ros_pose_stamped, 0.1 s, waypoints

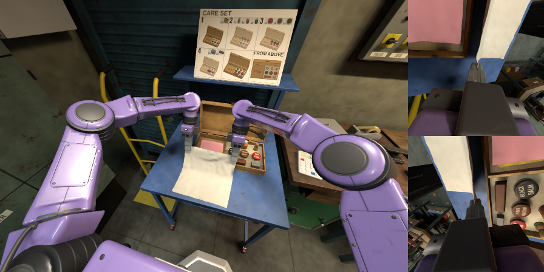R 522 -6 920, -38 -1 -93, 93 2 -38, 2. L 525 213 921, -38 -1 -93, -93 -1 38, 2. Base. Camera 130 23 1411, 69 20 -69, 27 -96 0
right_pose: {position: {x: 0.5220, y: -0.0061, z: 0.9204}, orientation: {x: -0.688, y: -0.700, z: 0.138, w: 0.135}}
right_gripper: {position: 0.0018}
left_pose: {position: {x: 0.5249, y: 0.2129, z: 0.9206}, orientation: {x: 0.699, y: -0.689, z: -0.133, w: 0.138}}
left_gripper: {position: 0.0018}
base: {forward: 0.0000, left: 0.0000, turn_left: 0.000}

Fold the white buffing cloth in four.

right_pose: {position: {x: 0.5239, y: -0.0061, z: 0.9212}, orientation: {x: -0.687, y: -0.700, z: 0.140, w: 0.136}}
right_gripper: {position: 0.0014}
left_pose: {position: {x: 0.5264, y: 0.2128, z: 0.9212}, orientation: {x: 0.699, y: -0.689, z: -0.134, w: 0.138}}
left_gripper: {position: 0.0017}
